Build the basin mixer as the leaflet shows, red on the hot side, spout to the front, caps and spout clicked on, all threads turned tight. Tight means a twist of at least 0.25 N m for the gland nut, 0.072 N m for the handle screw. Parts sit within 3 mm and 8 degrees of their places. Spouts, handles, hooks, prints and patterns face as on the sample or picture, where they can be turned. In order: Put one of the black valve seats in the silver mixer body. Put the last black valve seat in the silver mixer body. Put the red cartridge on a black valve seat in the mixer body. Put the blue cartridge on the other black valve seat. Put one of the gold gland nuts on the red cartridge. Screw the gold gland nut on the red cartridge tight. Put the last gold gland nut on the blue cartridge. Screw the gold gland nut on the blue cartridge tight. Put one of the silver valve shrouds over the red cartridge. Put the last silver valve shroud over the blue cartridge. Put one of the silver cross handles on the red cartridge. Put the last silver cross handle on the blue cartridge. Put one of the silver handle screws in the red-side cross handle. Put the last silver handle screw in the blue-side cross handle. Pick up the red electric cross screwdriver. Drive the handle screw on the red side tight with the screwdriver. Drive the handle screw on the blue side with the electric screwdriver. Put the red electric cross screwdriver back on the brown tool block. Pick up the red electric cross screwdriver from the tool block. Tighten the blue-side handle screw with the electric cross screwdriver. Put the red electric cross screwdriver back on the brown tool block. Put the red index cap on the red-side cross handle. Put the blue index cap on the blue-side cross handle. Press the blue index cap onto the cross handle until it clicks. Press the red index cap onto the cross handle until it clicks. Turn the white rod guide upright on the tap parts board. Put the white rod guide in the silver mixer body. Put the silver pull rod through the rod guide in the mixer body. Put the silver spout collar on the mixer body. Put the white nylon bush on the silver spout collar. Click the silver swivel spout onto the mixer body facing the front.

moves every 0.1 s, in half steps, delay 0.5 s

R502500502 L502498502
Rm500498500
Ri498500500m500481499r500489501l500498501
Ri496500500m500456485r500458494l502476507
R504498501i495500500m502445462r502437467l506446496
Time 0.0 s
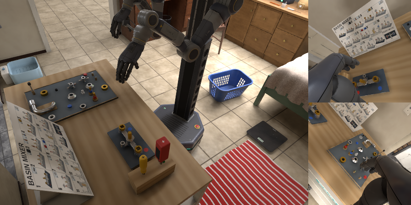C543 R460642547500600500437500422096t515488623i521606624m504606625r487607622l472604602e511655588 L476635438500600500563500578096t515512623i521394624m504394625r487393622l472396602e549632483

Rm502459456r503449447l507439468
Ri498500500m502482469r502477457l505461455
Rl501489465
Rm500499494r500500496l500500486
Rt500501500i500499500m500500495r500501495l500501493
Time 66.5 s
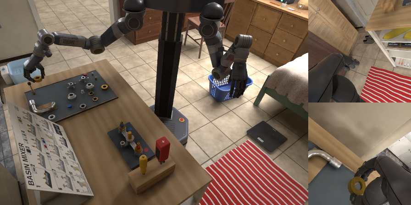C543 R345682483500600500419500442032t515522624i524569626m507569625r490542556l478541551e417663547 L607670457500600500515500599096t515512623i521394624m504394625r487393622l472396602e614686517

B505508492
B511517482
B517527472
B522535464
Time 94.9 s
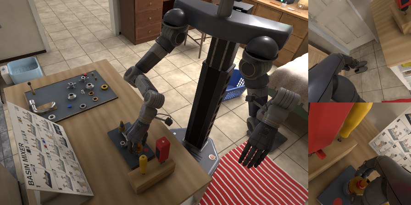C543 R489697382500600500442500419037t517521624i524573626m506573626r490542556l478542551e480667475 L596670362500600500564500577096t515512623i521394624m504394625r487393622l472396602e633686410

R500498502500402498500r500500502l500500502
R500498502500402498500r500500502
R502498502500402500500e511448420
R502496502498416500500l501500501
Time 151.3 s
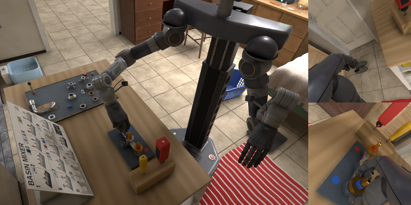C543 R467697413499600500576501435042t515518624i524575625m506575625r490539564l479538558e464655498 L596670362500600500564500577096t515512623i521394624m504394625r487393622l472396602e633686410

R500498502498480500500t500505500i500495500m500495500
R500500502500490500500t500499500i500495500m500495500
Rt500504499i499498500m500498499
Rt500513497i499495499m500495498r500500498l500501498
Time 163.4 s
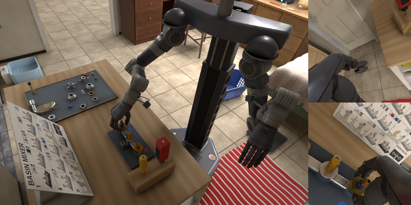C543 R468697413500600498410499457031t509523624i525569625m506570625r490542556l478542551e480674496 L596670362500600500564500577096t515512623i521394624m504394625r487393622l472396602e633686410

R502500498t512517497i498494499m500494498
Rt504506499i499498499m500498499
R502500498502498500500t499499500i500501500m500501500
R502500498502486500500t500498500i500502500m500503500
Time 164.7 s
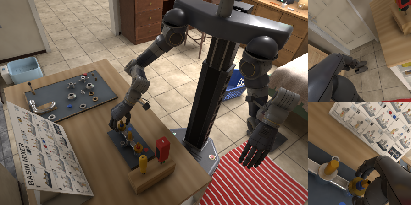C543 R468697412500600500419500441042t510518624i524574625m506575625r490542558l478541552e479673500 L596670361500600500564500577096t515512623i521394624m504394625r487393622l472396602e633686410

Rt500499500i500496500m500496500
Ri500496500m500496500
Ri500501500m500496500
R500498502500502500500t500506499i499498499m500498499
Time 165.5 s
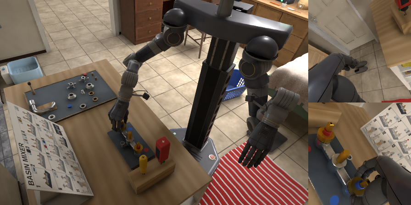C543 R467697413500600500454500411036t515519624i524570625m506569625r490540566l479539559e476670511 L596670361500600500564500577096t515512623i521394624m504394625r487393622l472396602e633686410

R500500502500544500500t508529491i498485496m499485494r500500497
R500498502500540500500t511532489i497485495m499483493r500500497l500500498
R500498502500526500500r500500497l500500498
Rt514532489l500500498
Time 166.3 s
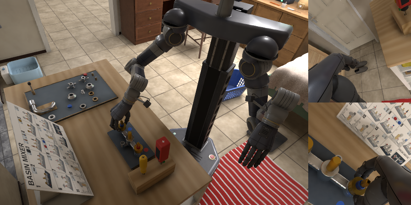C543 R468697413500600499420499440030t507523623i524567625m507569625r490540560l479540554e479673503 L596670361500600500564500577096t515512623i521394624m504394625r487393622l472396602e633686410

R498500502500500500500t500499500i500501500m500501500r500499501l500499501
R498500502500490500500t500498500i500502500m500502500r500499501
R500500502500480500500t500497500i500503500m500503500
R500498502500472500500t500497500i500504500m500504500e490490521
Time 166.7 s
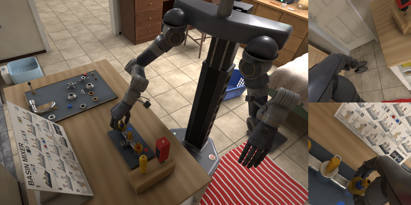C543 R468697413500600499420499440030t508523623i525568625m507569625r490541557l479541552e479673502 L596670362500600500564500577096t515512623i521394624m504394625r487393622l472396602e633686410

R502498502500470500500t507501501i499497500m500495500r500500508l501499507
R502498502500476500500m500495500
R500498502500484500500
R500500502500492500500t502507499i499498500m499497499
Rt502521495i499492498m499492497r500501498l500501498
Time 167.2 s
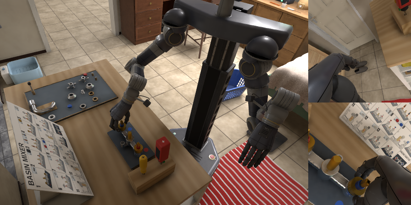C543 R467697413500600500428499430038t507519624i525571625m507573625r490540558l478540553e478672506 L596670362500600500564500577096t515512623i521394624m504394625r487393622l472396602e633686410

Rt503533490i498485496m499486494r500500497l500500497
R502498502500502500500t504536488i498483495m500484494l501500497
R502498502500516500500i498482494m500483493r500500497l501500497
R502498500500532500500r500500497
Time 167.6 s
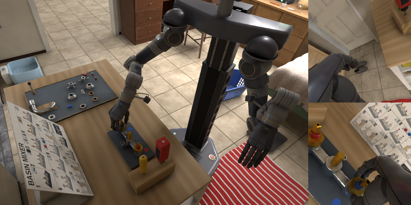C543 R467697413500600500438500422035t514519625i524569625m507569626r490540566l479539560e477671508 L596670362500600500564500577096t515512623i521394624m504394625r487393622l472396602e633686410

R502498500500540500500r500500497l500500498
R500498502500544500500t507535487i497483495r500500497l500500498e503504467
R500498502498544500500
R499498504500540500500t513535488i497485496m498481493r500501497l500501498
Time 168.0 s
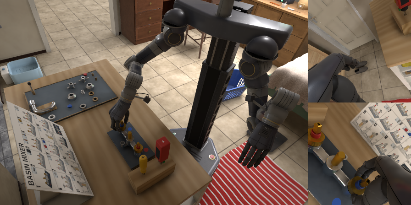C543 R467697413500600500435500424031t512523624i524569625m507568625r491540563l479539556e478672507 L596670362500600500564500577096t515512623i521394624m504394625r487393622l472396602e633686410

R499498504500526500500
Rt518534488m497480492l500501498
Rt520535488r499501499
hold
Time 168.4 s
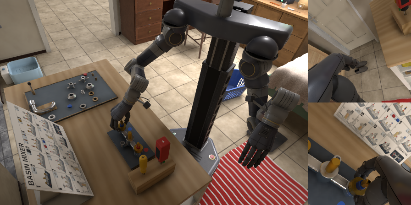C543 R468697412500600499415500448029t504524623i525566625m508569625r491540559l479539554e479673500 L596670361500600500564500577096t515512623i521394624m504394625r487393622l472396602e633686410

R501498504502500500500
R502498502500486500500t519535487i496484494m500483493r500501499l500501499
R502498502500474500500t514527492i497487496m500487495l500501500
R502498500500482500500t504510499i499495499m500496499
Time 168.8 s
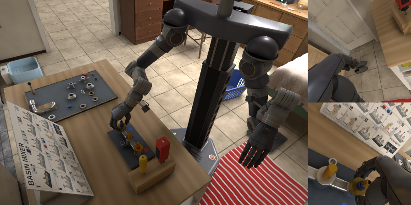C543 R468697412500600499410499457029t504524623i525566625m507569625r491541557l479540552e480674498 L596670361500600500564500577096t515512623i521394624m504394625r487393622l472396602e633686410

R502498500500494500500t497500499i500499500m500501500r500499501l500499501
Rt496498499i500501500m500502500
Rt498498499i500503500m500503500
Rt499497500i500504500m500504500
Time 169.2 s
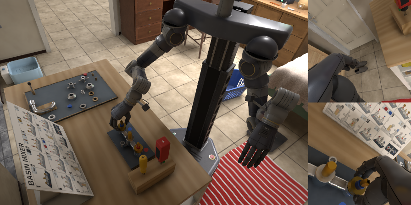C543 R467697413500600500413499451029t508523624i526568625m506567625r490542556l478541551e479674499 L596670362500600500564500577096t515512623i521394624m504394625r487393622l472396602e633686410

Rt504493501i499508500m500509500r500500502l500500502
Rt507495501i498506500r500499506l501499503
Rt507498501m501503500
Rt505501500r500500503l501499505
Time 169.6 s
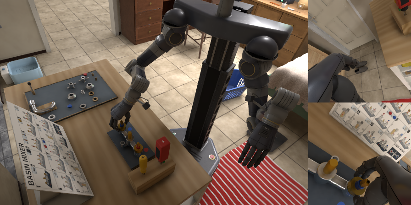C543 R467697413500600500416499446033t506521623i526569626m506569625r490541557l478540552e479674501 L596670362500600500564500577096t515512623i521394624m504394625r487393622l472396602e633686410

Rr500500502
Rr500500502
Rr500500502l500500502
Rr500500502
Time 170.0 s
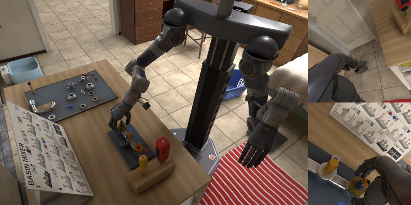C543 R468697413500600500416499446047t512515624i524577626m506578625r490540562l479539555e479674501 L596670362500600500564500577096t515512623i521394624m504394625r487393622l472396602e633686410

hold
R500496502
R500480502e487488495
R500462502
R497442505
R490430510t501496500i500504500m500504500
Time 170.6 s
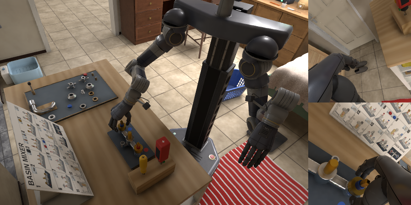C543 R467697413500600500416500446045t514517624i524577626m507577625r490540566l479539559e479674501 L596670362500600500564500577096t515512623i521394624m504394625r487393622l472396602e633686410

R466438530500498500500t501490500i500510500m500510500
R440458550e483482543
R422484563e494492565
R415504568e508502570
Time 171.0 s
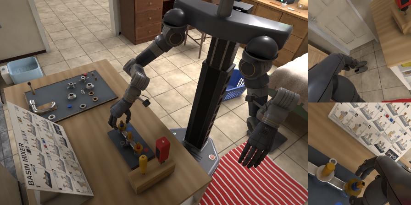C543 R467690413500600500416499446045t514517624i524577626m507577625r490540566l479539560e476670499 L596670362500600500564500577096t515512623i521394624m504394625r487393622l472396602e633686410

R415512570500498500500e515508568
R417512568e516504560
R417510568500498500500
R415510568500498500500
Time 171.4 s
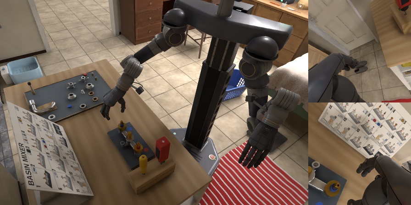C543 R458680420499600500416499445063t515508624i524586626m507586625r490540566l479539560e473667502 L596670361500600500564500577096t515512623i521394624m504394625r487393622l472396602e633686410

R417512568
R417512568500498500500e506490536
R417510568e501484533
R415510568e497484525
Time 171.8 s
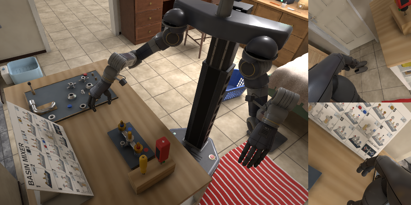C543 R439683435500600500417500444065t515507624i524587626m507586625r490540566l479539560e475668517 L596670362500600500564500577096t515512623i521394624m504394625r487393622l472396602e633686410

R417510568500498502500e494484520
R416510566e491482514
R416512566e488478509
R420516565e485478505
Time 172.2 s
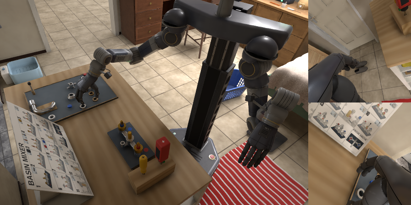C543 R418686452501600500418500443065t515507624i524587626m507586625r490540566l479539560e478666527 L596670362500600500564500577096t515512623i521394624m504394625r487393622l472396602e633686410

R427522559498498502500e484480500
R440528550
R460532534
R479536517
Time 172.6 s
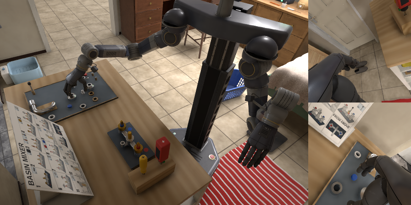C543 R400689466500600500419500442065t515507624i524587626m507586625r490540566l479539560e476662531 L596670362500600500564500577096t515512623i521394624m504394625r487393622l472396602e633686410

R494524508
hold
hold
hold
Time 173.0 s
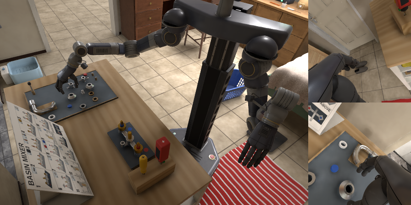C543 R386695477500600499419500441065t515507624i524587626m507586625r490540566l479539560e473659530 L596670362500600500564500577096t515512623i521394624m504394625r487393622l472396602e633686410

hold
hold
R502498500
R503496497
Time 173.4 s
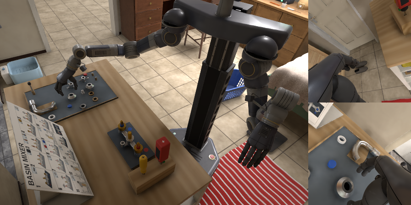C543 R385698478499600499419499441065t515507624i524587626m507586625r490540566l479539560e474660529 L596670362500600500564500577096t515512623i521394624m504394625r487393622l472396602e633686410

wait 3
R507512496
R514524491502500498500
R514532489
R508534492
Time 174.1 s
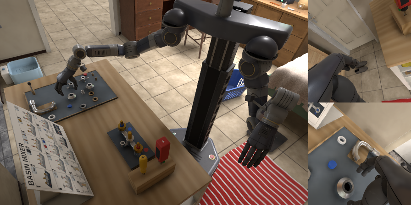C543 R385698477499600500419499441065t515507624i524587626m507586625r490540566l479539560e474660529 L596670362500600500564500577096t515512623i521394624m504394625r487393622l472396602e633686410

R506532499
R502522502
R502510502
hold
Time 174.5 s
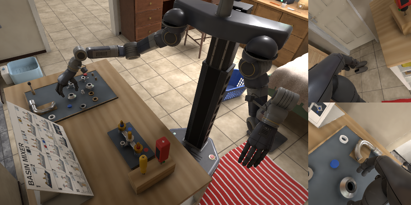C543 R387701476500600500419500441065t515507624i524587626m507586625r490540566l479539560e475662528 L596670362500600500564500577096t515512623i521394624m504394625r487393622l472396602e633686410

hold
Rt500507500i500495500m500495500
hold
Rm500495500
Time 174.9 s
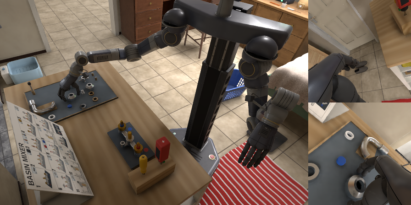C543 R387708476501600500419501441065t515507624i524587626m507586625r490540566l479539560e476664527 L596670362500600500564500577096t515512623i521394624m504394625r487393622l472396602e633686410

Rt500505500i500495500m500495500
Ri500495500m500495500
Rt500504500i500495500m500495500
Rt500503500i500495500m500495500
Rt500499500i500494500m500499500
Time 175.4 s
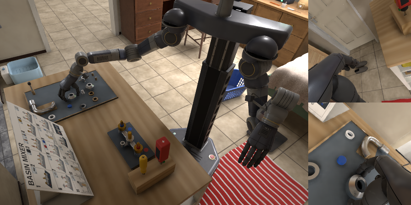C543 R387708475501600500419501441055t515513624i524583626m507582625r490540566l479539560e476664527 L596670362500600500564500577096t515512623i521394624m504394625r487393622l472396602e633686410

Rt499500500i500499500m500499500
Rt500507499i499498499m500497499r500500499l500500499
Rt501514498i499497499m500494498r500500497l500500497
Rt501516498i499494499m500493498l501500497
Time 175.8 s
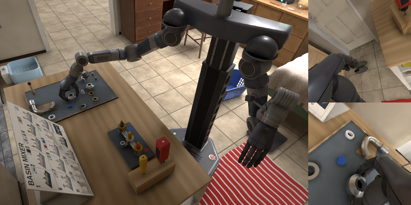C543 R387708475501600500419501441046t515516624i524577626m507577626r490540566l479539560e476664527 L596670362500600500564500577096t515512623i521394624m504394625r487393622l472396602e633686410

Rr500500497
Ri499492499m499492498r500500497l501501497
Rt501514498
Rr500500497
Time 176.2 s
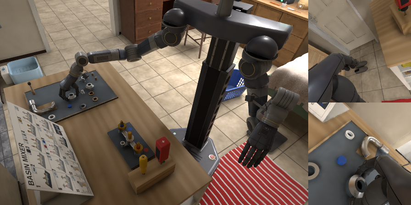C543 R387708475501600500419501441045t515515624i524576626m507576626r490540566l479539559e476664527 L596670362500600500564500577096t515512623i521394624m504394625r487393622l472396602e633686410

Rm500492498r500500497l500500498
R502490500
R504476499
R511460493500498500500r499501498l500501498
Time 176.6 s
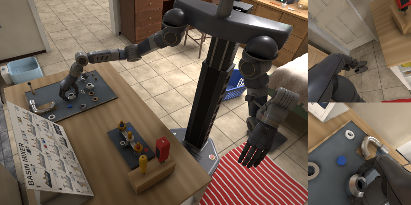C543 R387708475501600500419501441043t515517624i524575625m506575625r490540561l479539555e476664527 L596670362500600500564500577096t515512623i521394624m504394625r487393622l472396602e633686410

R523452483500496500500e496488511
R541454464500494500500
R562462447500492500500i500493499r500502499l500501499
R574472436500492500500
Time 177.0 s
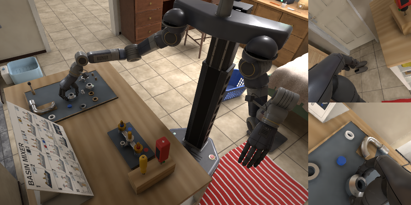C543 R387707475501600500419501441043t515517624i524575625m506575625r491540558l479540553e476664527 L596670362500600500564500577096t515512623i521394624m504394625r487393622l472396602e633686410

R579478431500490500500e509514494
R579480431500488498500e504510491
R579482431500488498500e501508487
R579480431500490500500
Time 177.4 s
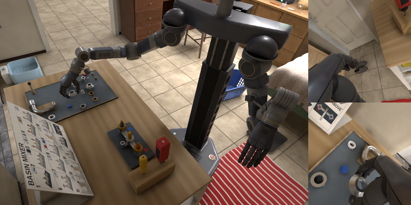C543 R396697468500600500422500438043t515517624i524575625m506575625r490541556l478541551e476663529 L596670362500600500564500577096t515512623i521394624m504394625r487393622l472396602e633686410

R581480431500488500500
R581480431500488498500
R578480429500488498500e485498471
R578480429500488500500e483494469
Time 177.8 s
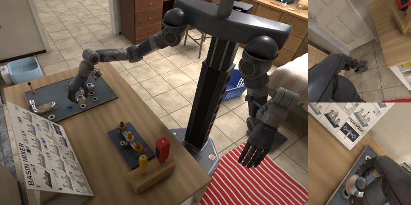C543 R410693455500600500426501432043t515517624i524575625m506575625r490542556l478542551e478666528 L596670362500600500564500577096t515512623i521394624m504394625r487393622l472396602e633686410

R579480431500488500500e483494463
R579480431500488500500e482492457
R579480431500486500500e481490451
R579480431500486498500e481490445
